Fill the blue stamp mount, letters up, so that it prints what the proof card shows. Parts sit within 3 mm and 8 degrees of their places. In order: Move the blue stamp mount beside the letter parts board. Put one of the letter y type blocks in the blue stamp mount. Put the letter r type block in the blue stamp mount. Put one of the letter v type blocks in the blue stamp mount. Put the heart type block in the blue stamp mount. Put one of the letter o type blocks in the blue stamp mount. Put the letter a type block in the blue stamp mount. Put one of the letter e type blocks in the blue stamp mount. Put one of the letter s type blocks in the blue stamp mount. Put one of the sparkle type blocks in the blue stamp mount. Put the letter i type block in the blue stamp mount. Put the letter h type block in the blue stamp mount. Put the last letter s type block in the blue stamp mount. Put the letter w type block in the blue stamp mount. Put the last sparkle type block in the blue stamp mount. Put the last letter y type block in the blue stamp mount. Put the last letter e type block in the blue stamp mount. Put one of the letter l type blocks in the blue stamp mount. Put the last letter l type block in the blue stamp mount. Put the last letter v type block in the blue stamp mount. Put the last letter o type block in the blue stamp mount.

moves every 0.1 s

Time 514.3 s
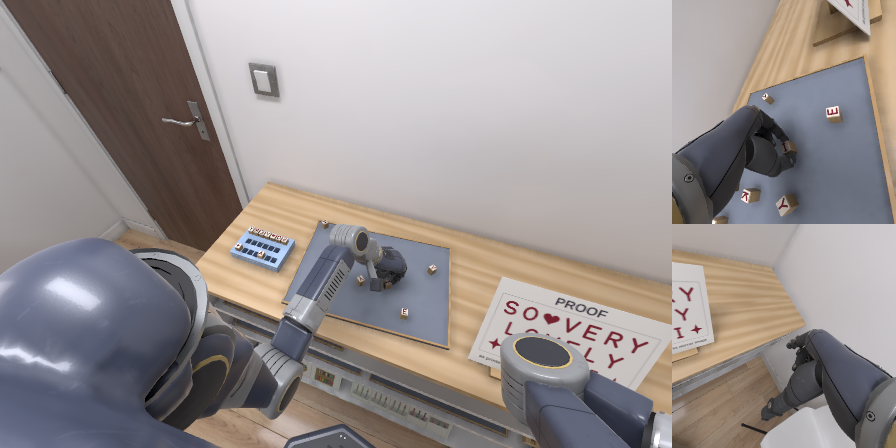C547 R634610235500600500598500519072t515488623i515606624m506544575r490540566l478539560e567600273 L536666350500600501404500473008t515470625i515437626m506456574r490460566l478461560e471633282 E532547

Lt500494500i500506500
Lt500494500i501506500
Lt500496498i501505498m500500499
L499500499t501493497i502508497m500500497r500500497l501500497
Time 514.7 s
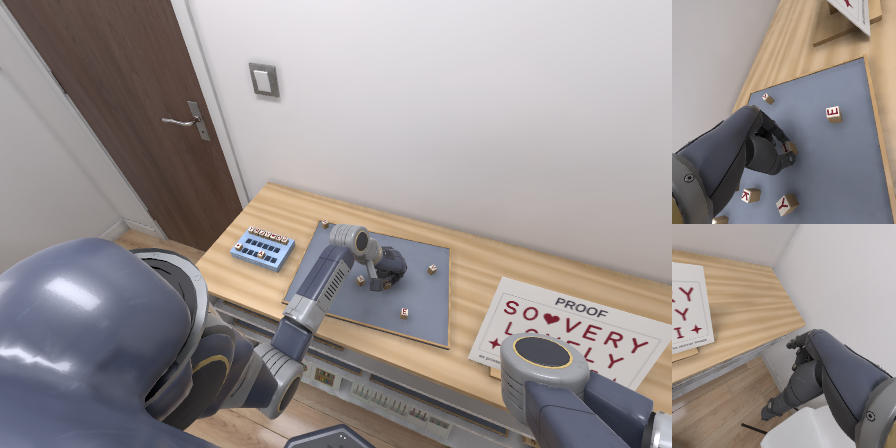C547 R634610235500600500598500519072t515488623i515606624m506544575r490540566l478539560e567600273 L536666350500600501404500473006t515469625i516440626m506456574r490460566l479461560e471633282 E532547

Li501508497
L499495499t501490498i501509498m500500497r500500497
L499485499m500500497r500500497l501500497
L496474501500499500500
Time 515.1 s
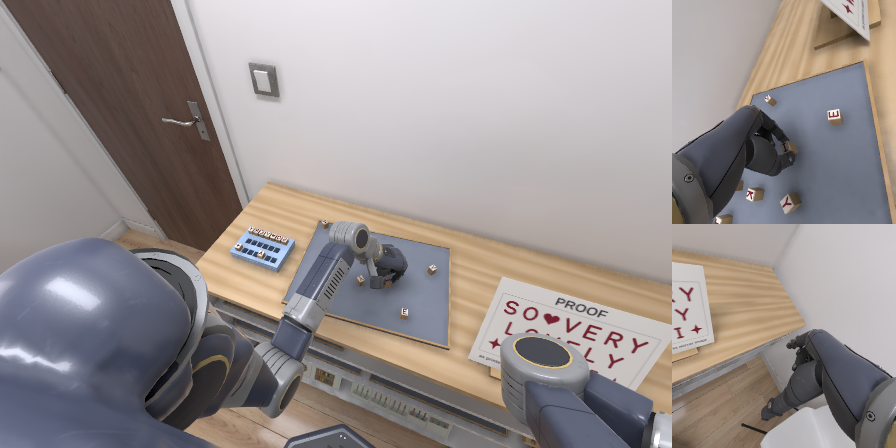C547 R634610235500600500598500519072t515488623i515606624m506544575r490540566l478539560e567600273 L535662350500600500404500473005t515468625i516440626m506456570r490460561l479461556e471633282 E532547

L489466503500498500500t501491498i501509497m500500497r500500497l500500498
L474470507500494500500m500500497l500499498
L457485511500489500500
L445496513499486500500m500500497r500499498
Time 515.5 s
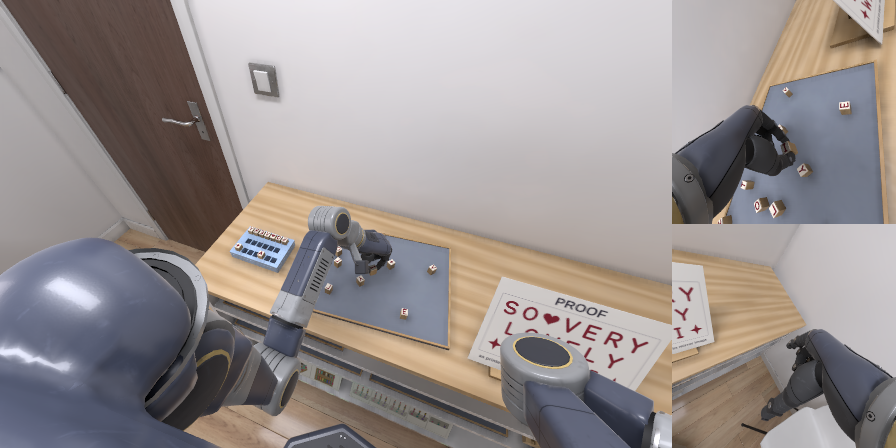C547 R634610235500600500598500519072t515488623i515606624m506544575r490540566l478539560e567600273 L522653354500600501408500461005t515468625i515440626m506456567r490460559l479460553e470633282 E532547

L442499515500486500500
L442500515500486500500r500499499l500499499
L442500515500485501500
L443499515500485501500
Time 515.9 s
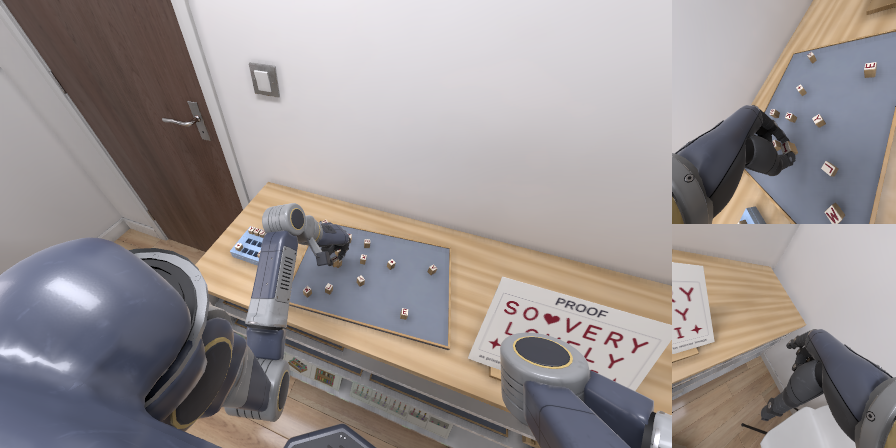C547 R634610235500600500598500519072t515488623i515606624m506544575r490540566l478539560e567600273 L496653361500600501419500442005t515468625i515440626m506456565r490459558l478459552e467634279 E532547

L443499515500486500500r499499499
L443499514500486500500
L443499514500486501500
L443499515500486501500
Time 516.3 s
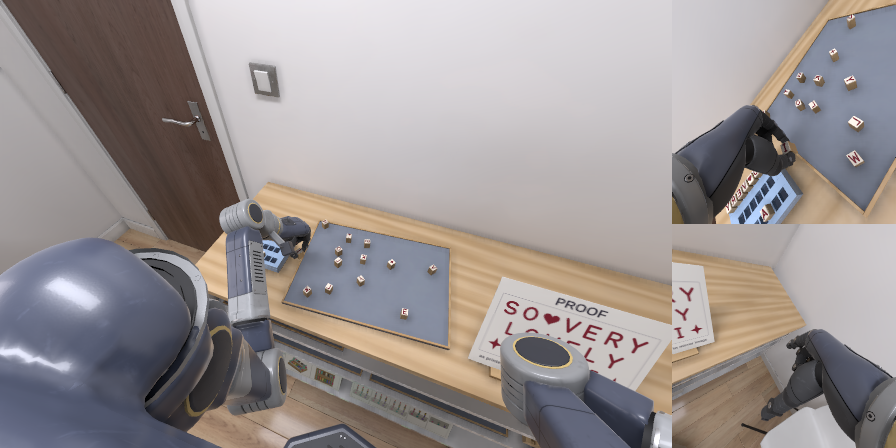C547 R634610235500600500598500519072t515488623i515606624m506544575r490540566l478539560e567600273 L472652367500600500433500426005t515468625i515440626m506456565r490458557l478459552e466633281 E532547

L443499515500485500500
L443499515500485500500
L443499515500486501500
L445499514500486501500
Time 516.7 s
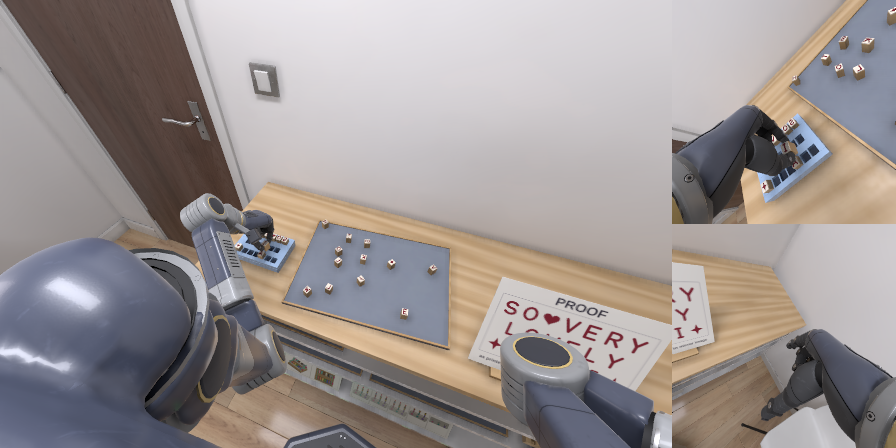C547 R634610235500600500598500519072t515488623i515606624m506544575r490540566l478539560e567600273 L447652374500600500451500413005t515468625i515440626m506456565r490458557l478459552e464631290 E532547

L450499512501487500500
L461502509501490500500
L475506506500493501500
L487506503
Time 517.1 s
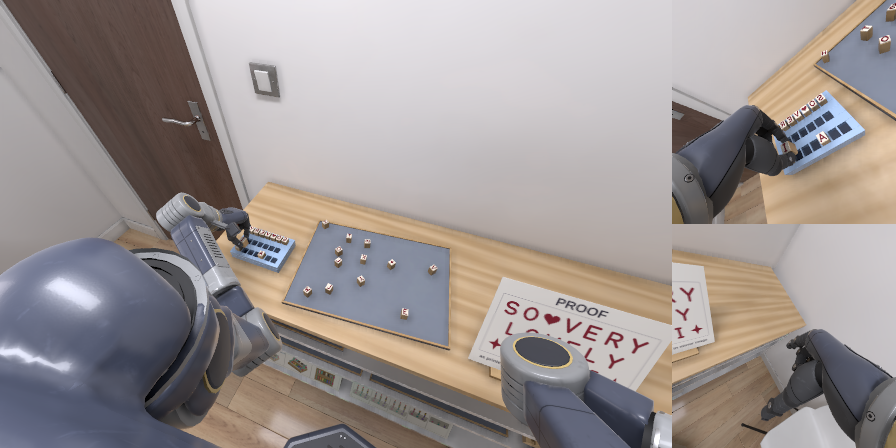C547 R634610235500600500598500519072t515488623i515606624m506544575r490540566l478539560e567600273 L432654378500600500463500407005t515468625i515440626m506456565r490458557l478459552e461629296 E532547

L495503500
hold
hold
hold
hold
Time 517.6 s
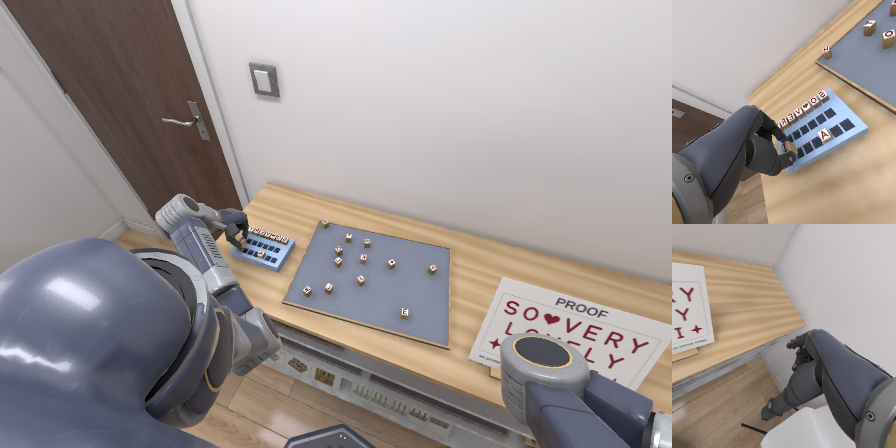C547 R634610235500600500598500519072t515488623i515606624m506544575r490540566l478539560e567600273 L431655378500600500463500407005t515468625i515440626m506456565r490458557l478459552e460629297 E532547

hold
L501499499
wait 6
L500503499500499500500
L499507498
L499509498501499500500
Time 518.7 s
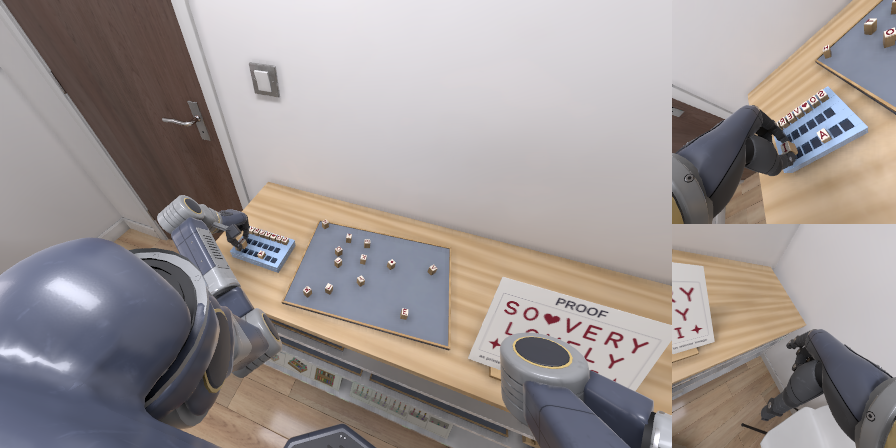C547 R634610235500600500598500519072t515488623i515606624m506544575r490540566l478539560e567600273 L431656378500600500464500407005t515468625i515440626m506456565r490458557l478459552e461629296 E532547

L499509499501499500500
L500509499
L500508499
L500506499
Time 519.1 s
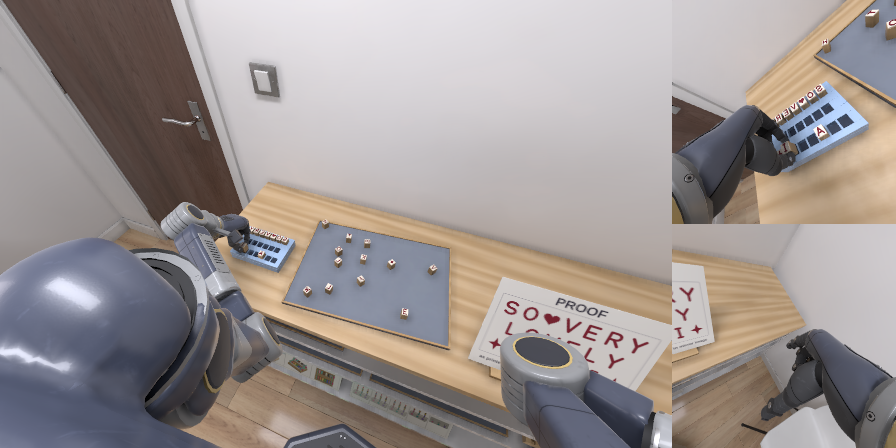C547 R634610235500600500598500519072t515488623i515606624m506544575r490540566l478539560e567600273 L431660378500600500465500406005t515468625i515440626m506456565r490458557l478459552e461630294 E532547

L500505499
L500504499
L500503499
hold
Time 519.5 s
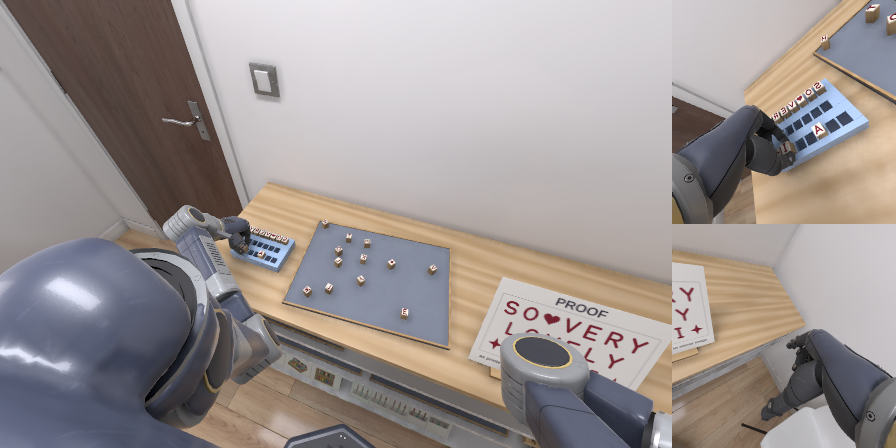C547 R634610235500600500598500519072t515488623i515606624m506544575r490540566l478539560e567600273 L431662378500600501465500406005t515468625i515440626m506456565r490458557l478459552e461630294 E532547

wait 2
Lt501495499i501504499
Lt499500500i500501500
Lt500502500i500499500
Lt500503500i499498500
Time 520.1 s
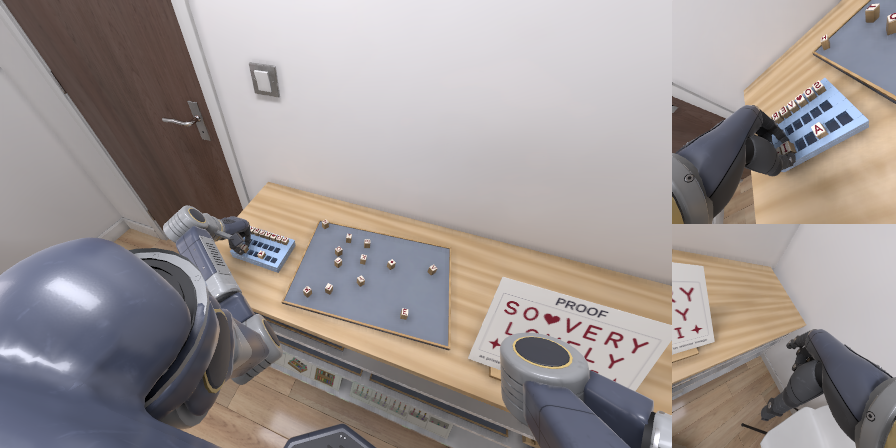C547 R634610235500600500598500519072t515488623i515606624m506544575r490540566l478539560e567600273 L431663378500600501465500406007t515470625i516439626m506456565r490458557l478459552e461630294 E532547

Lt500503500i499496500
Lt500504500i499494500m500500502r500500502l500500502
Lt501502499i500496499m500501505l500500503
Lt500500499m500500504r500501506l500500503
